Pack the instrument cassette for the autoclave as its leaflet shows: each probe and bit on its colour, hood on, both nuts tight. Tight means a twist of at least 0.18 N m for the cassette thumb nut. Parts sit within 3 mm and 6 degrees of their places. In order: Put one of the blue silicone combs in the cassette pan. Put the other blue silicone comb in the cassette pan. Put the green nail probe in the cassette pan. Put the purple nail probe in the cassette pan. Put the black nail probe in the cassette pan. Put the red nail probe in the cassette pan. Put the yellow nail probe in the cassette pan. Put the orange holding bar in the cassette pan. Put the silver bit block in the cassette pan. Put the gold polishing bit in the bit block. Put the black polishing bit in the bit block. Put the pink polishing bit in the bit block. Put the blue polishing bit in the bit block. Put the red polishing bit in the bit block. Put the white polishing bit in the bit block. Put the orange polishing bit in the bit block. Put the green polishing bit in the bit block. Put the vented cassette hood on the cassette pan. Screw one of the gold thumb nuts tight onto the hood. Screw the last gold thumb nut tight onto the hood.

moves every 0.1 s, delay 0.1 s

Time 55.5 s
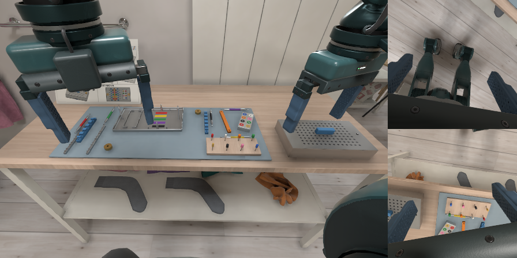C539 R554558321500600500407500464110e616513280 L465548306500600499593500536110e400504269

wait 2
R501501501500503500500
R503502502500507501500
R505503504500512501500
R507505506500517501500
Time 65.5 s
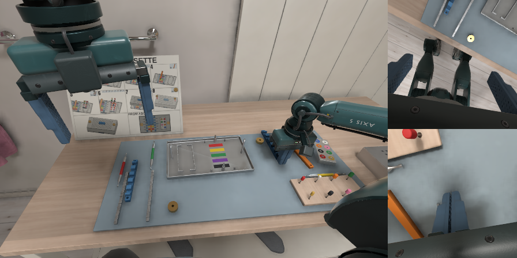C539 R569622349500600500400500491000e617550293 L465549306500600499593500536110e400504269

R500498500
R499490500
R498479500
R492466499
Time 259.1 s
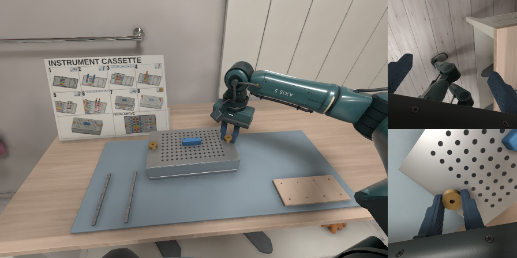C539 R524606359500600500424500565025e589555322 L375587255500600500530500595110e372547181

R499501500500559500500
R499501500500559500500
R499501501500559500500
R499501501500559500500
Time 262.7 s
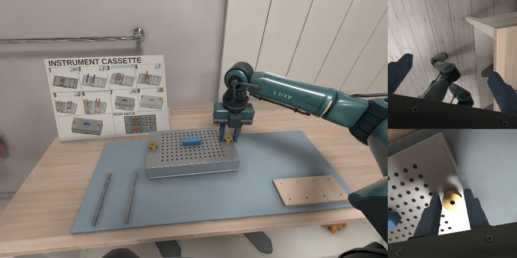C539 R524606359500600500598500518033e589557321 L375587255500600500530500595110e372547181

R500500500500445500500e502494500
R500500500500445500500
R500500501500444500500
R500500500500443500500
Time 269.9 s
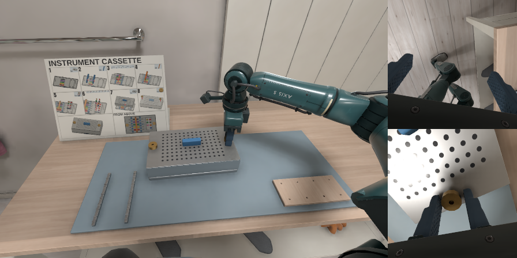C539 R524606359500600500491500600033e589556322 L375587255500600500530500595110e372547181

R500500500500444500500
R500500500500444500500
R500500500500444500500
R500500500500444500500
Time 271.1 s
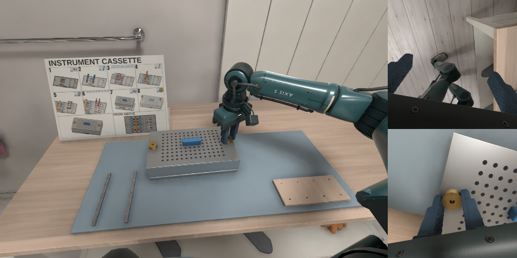C539 R524606359500600500418500443025e590553322 L375587255500600500530500595110e372547181

R500500500500513500500e501496500
R500500500500536500500
R500500500500551500500
R500500500500555500500
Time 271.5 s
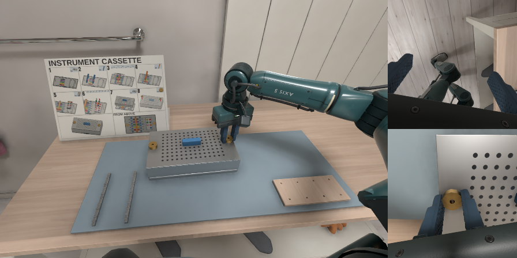C539 R524606359500600500401500485025e590553322 L375587255500600500530500595110e372547181

R500500500499555500500
R500500500499556500500
R500500500500556500500
R500500500500556500500
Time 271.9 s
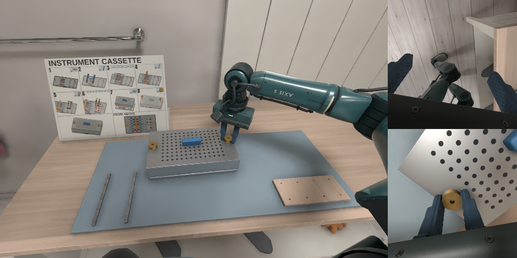C539 R524606359500600500423500564025e589554322 L375587255500600500530500595110e372547181

R500500500500556500500
R499500500500556500500
R499500500500556500500
R499500501500556500500e500500500
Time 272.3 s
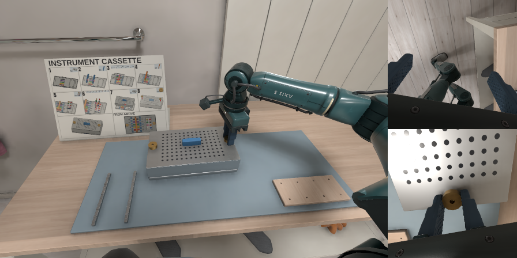C539 R524606359500600500496500600025e589555321 L375587255500600500530500595110e372547181

R499500501500556500500
R499500501500556500500
R499500501500556500500
R499500501500556500500
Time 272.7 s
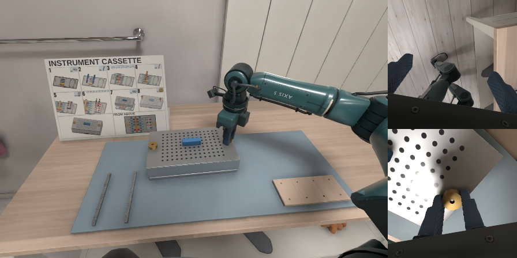C539 R524606359500600500572500569025e589556321 L375587255500600500530500595110e372547181

R499500501500557500500
R500500502500556500500
R500500502500556500500e500500500
R500500502500556500500
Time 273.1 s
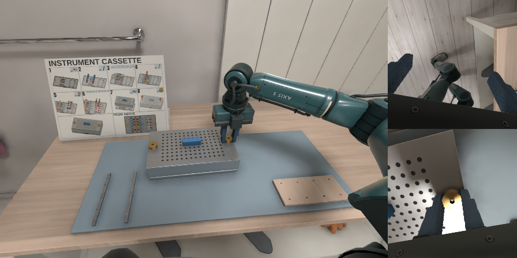C539 R524606359500600500600500492025e589557321 L375587255500600500530500595110e372547181

R500500502500556500500
R500500502500556500500
R501500502500557500500
R501500501500556500500
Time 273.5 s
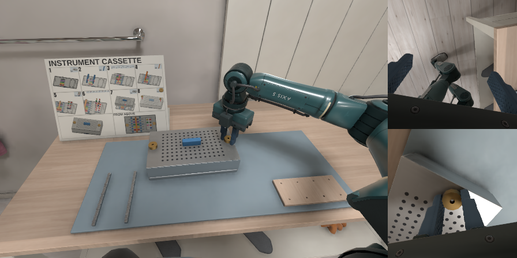C539 R524607359500600500560500420025e589559321 L375587255500600500530500595110e372547181

R501500501500556500500
R501500501500556500500
R501500501500544500500
R501500501500522500500
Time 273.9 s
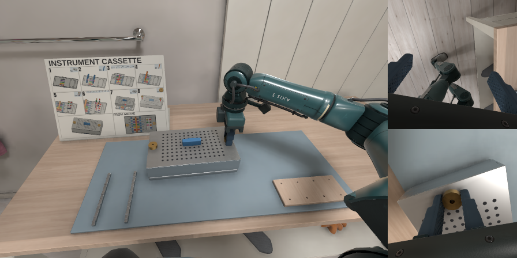C539 R524607359500600500487500401025e588560321 L375587255500600500530500595110e372547181

hold
hold
R501500501500500500510
R501500501500500500508
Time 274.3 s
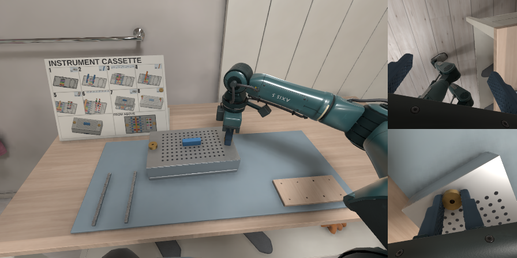C539 R524607359500600500481500402026e588560321 L375587255500600500530500595110e372547181

hold
hold
R500501499500495500500
R500501499500476500500e502495500
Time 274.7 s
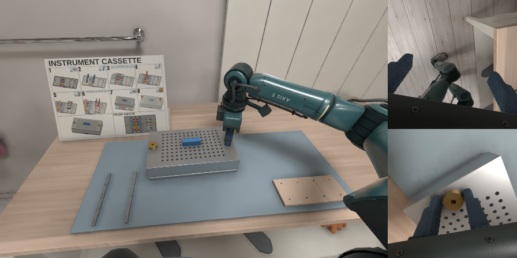C539 R524607359500600500484500401033e588560321 L375587255500600500530500595110e372547181

R500500500500455500500
R500499501500446500500
R500500500500445500500
R500500500500444500500
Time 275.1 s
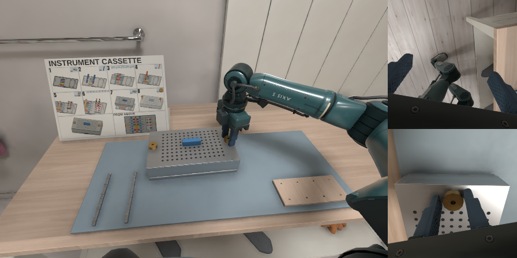C539 R524607359500600500555500417033e589558321 L375588255500600500530500595110e372547181

R500500500500444500500
R500500500500444500500
R500500500500444501500
R500500500500444501500
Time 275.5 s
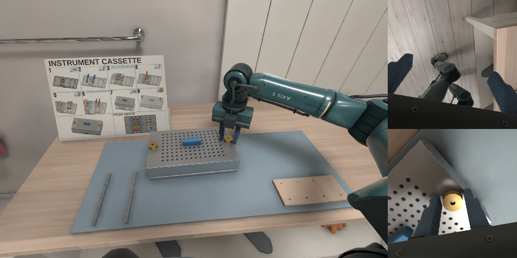C539 R524607359500600500599500486033e589558321 L375588255500600500530500595110e372547181

R500500500500444500500
R500500500501444500500
R500500500501445500500
R501499500500444500500e501493501
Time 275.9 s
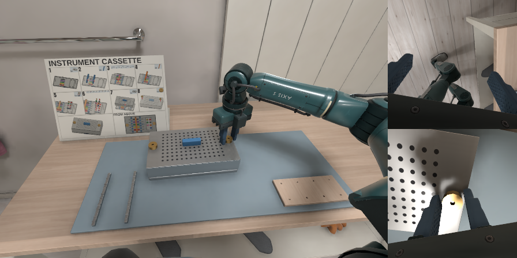C539 R524607359500600500576500565033e589557321 L375587255500600500530500595110e372547181

R500499500500444500500
R500500500500444500500
R500501500500444500500
R500500500500444500500
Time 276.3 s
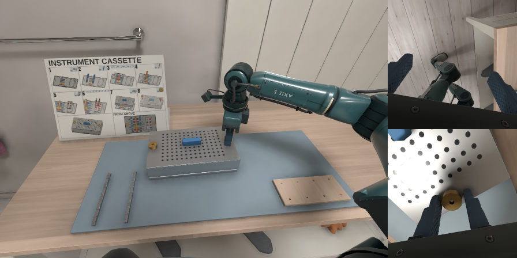C539 R524606359500600500501500600033e589555322 L375587255500600500530500595110e372547181

R500500500500445500500
R500500500500444500500
R500500500500444500500
R500500500500444500500
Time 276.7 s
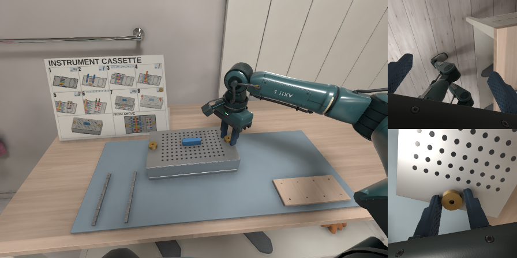C539 R524606359500600500426500567033e589554322 L375587255500600500530500595110e372547181

R500500500500444500500
R500500500500444500500
R500499500500445500500
R500499500500444500500e501496500
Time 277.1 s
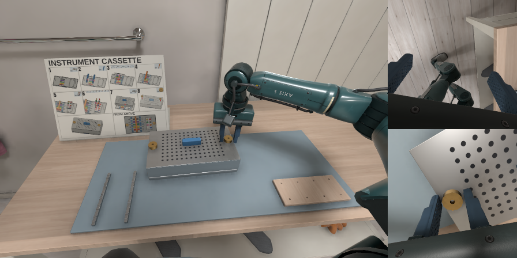C539 R524606359500600500401500490033e589554322 L375587255500600500530500595110e372547181

R500500500500448500467
R500500500500468500500
R500500500500489500500
R500500500500498500500
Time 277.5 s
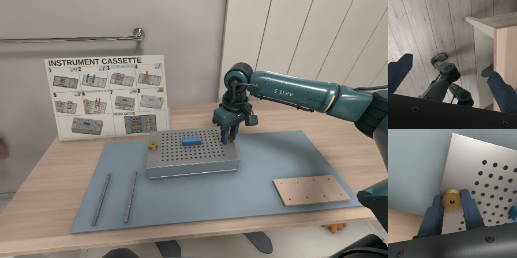C539 R524606359500600500418500443025e590553322 L375587255500600500530500595110e372547181

R500500500500504500500
R500500500500523500500
R500501500500544500500
R500501500500553500500
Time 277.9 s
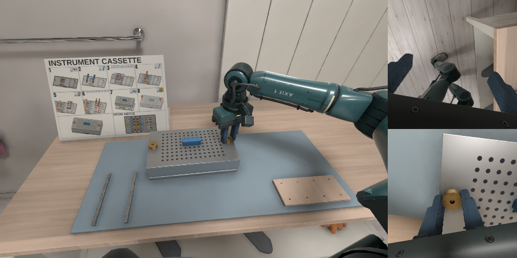C539 R524606359500600500403500474025e589553322 L375587255500600500530500595110e372547181

R500501500500554500500
R500501500500555500500e500499500
R500501500500555500500
R500501500500555500500
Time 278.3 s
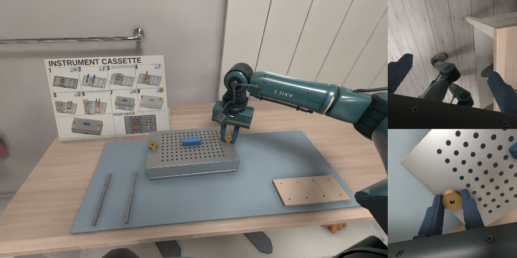C539 R524607359500600500415500553025e589554322 L375588255500600500530500595110e372547181

R500501500500555500500
R500501500500555500500
R500501500500555500500
R499501501500555500500
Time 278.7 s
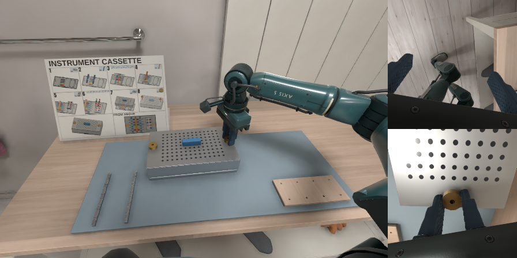C539 R524607359500600500482500598025e589555322 L375588255500600500530500595110e372547181

R499501501500554500500
R499501501500555501500
R500501501500555501500e499499501
R500501501500554500500
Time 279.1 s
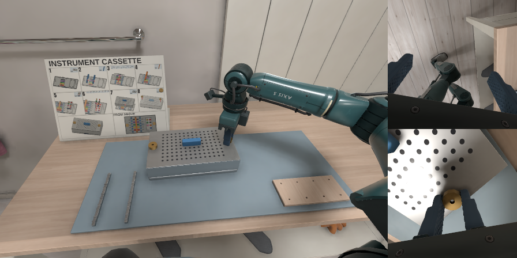C539 R524607359500600500560500580025e589556322 L375587255500600500530500595110e372547181

R500501501500555500500
R500501501500555500500
R500501501500553500500
R500501501500546500500
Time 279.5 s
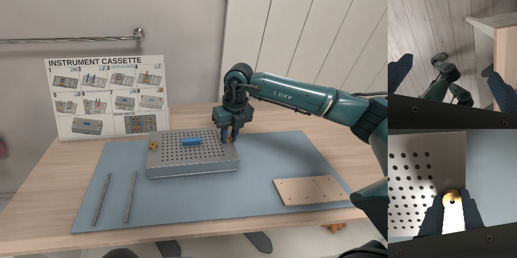C539 R524606359500600500599500512025e589557322 L375587255500600500530500595110e372547181

R500501501500537500500
R500501501500533500500
R500501501500533500500
R500500500500533500500
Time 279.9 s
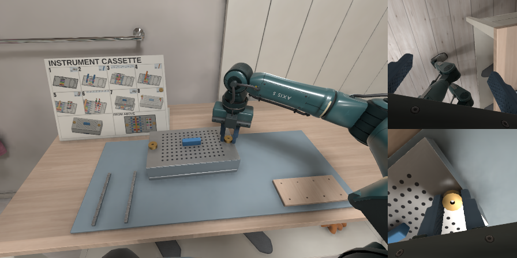C539 R524607359500600500593500462027e589558321 L375587255500600500530500595110e372547181

R500500500500532501500
R500500500500532500500
R500500501500530500500
R500500500500518500500
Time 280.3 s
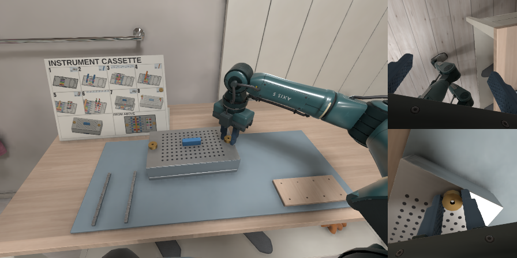C539 R524607359500600500565500424026e589559321 L375587255500600500530500595110e372547181

R500500500500506500500
hold
hold
R499500500500509500500
R499500500500517500500
